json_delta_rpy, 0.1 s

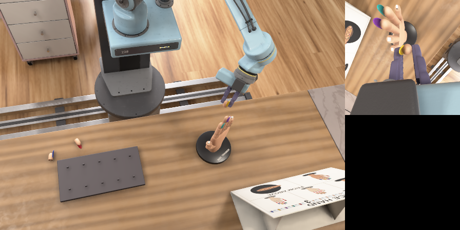R 665 219 259, 38 -40 -83, -73 -69 0, 15. Base. Camera 1141 -174 1129, -46 20 -87, 23 97 10

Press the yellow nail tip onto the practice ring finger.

{"arm": {"position": {"x": 4.3, "y": 1.0, "z": -1.0}, "rotation": {"roll": 0.0, "pitch": 0.0, "yaw": -0.5}, "grip": 0.00}}
